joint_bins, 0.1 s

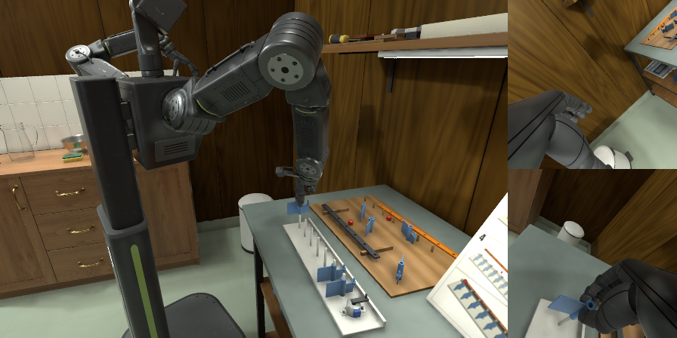R joints -18 119 -29 130 7 8 72, 333 -312 900, -4 5 -100, 67 74 1, 6, tips 13 29 104, 20 47 106, 6 48 105, -8 34 53, -18 33 48. L joints 55 129 -25 125 137 -69 -12, 292 360 1231, 0 0 -100, -90 43 0, 81, tips 13 10 103, 18 -89 104, 3 -90 105, -11 -90 102, -24 -88 86. Torso joints 730. Camera -208 -868 1310, 52 77 -36, 82 -58 -4

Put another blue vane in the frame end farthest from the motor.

126 126 129 127 127 127 127 0 128 128 128 128 128 128 128 128 128 128 128 128 128 128 128 128 128 128 128 128 128 128 255 128 128 128 128 128 128 128 128 128 128 128 128 128 128 128 128
